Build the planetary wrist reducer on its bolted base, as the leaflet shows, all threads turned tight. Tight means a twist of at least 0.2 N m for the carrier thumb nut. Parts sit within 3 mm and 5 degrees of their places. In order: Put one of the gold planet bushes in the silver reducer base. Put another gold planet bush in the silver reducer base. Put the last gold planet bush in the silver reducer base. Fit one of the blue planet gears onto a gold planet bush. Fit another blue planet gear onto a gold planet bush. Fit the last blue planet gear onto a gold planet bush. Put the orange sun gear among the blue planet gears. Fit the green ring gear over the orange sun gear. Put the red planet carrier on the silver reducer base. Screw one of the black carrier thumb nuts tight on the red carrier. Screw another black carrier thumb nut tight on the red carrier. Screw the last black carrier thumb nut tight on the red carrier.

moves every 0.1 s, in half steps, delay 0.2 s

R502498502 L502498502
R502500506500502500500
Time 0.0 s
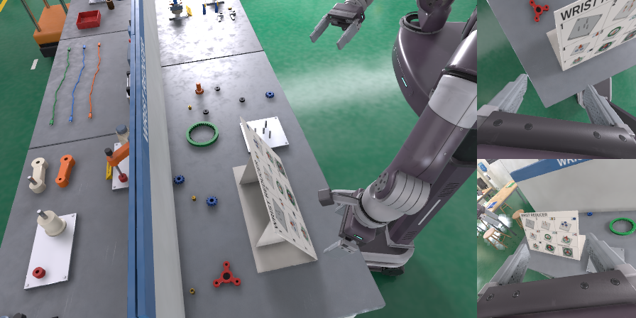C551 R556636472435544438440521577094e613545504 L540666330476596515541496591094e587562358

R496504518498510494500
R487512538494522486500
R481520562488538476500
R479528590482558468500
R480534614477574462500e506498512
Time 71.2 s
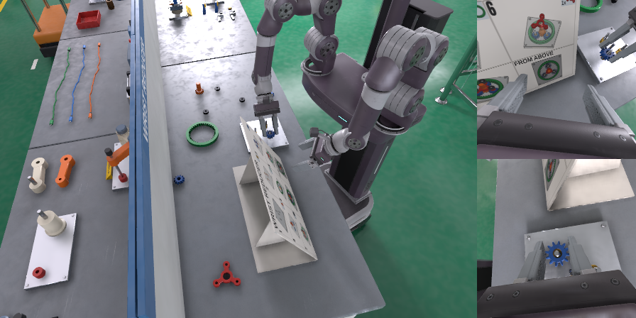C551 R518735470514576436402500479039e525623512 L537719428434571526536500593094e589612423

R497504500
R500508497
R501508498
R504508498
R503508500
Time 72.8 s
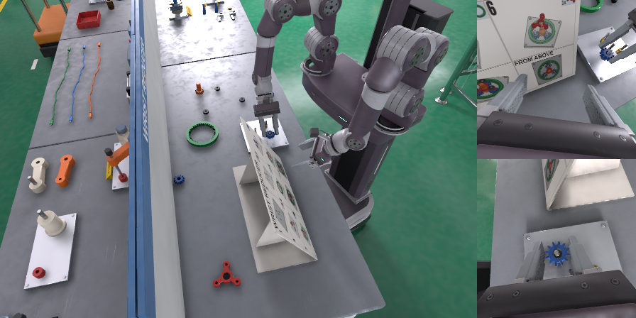C551 R518736470513575435402500480049e525625513 L537719428434570526536500593094e589612423

R502496501
hold
hold
hold
R500492503516500502500
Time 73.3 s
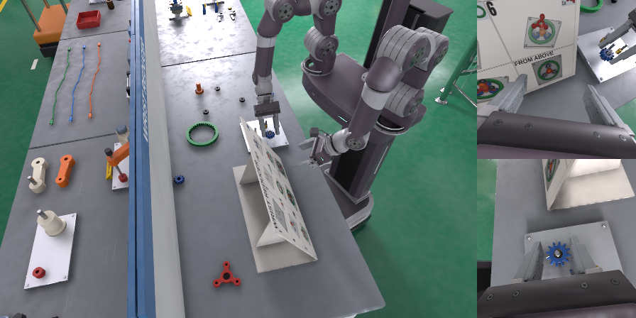C551 R519735470513575435402500480046e525624513 L537719428434570526536500593094e589612423

R499486504532500505500
R500482503538500507500
R500484503538500510474
R499492504538500510500
R501500506538500507500
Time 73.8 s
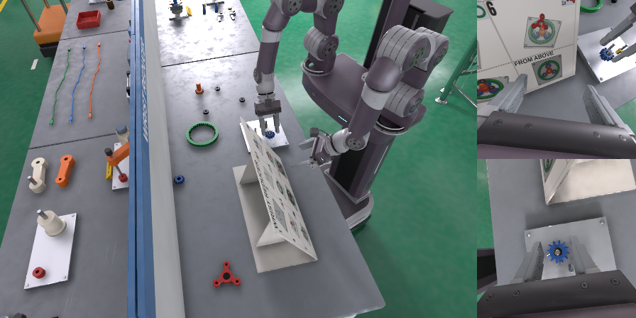C551 R518733471510588453402500479043e530617508 L537719428434570526536500593094e589612423

R501504506538500507500
R499504504536500506500
R499502502529502505500
R499500502521502506500
R500500500515500504500
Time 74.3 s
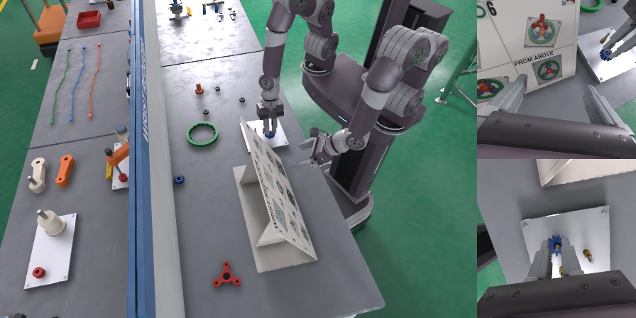C551 R518733473504599487402501479020e530609494 L537719428434571526536500593094e589612423

R501500498515500504500
R499502502512500504500
R496506502
R499508502502500501500
R499508502
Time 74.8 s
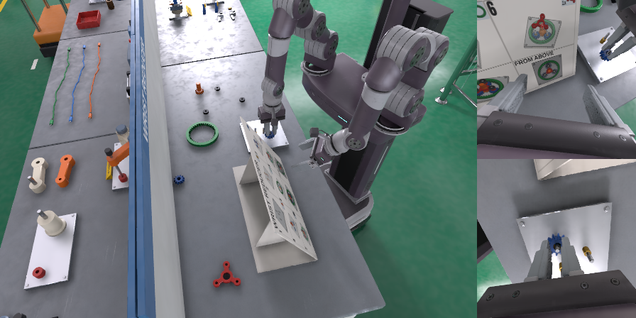C551 R518734473500600500402500479020e530608486 L537719428434570526536500593094e589612423

R500508503
R500510503
R500512503
hold
R502512501
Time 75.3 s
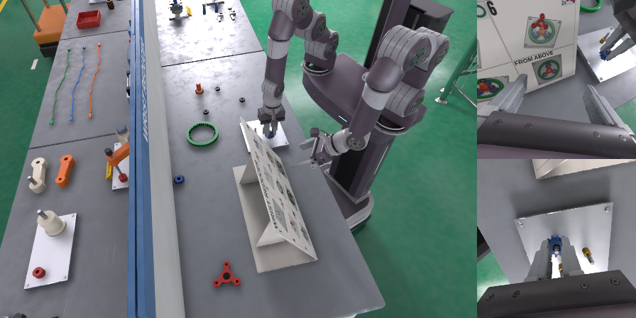C551 R518735473500600500402500479020e529610485 L537719428434570526536500593094e589612423

hold
hold
hold
R500514503
R500518503
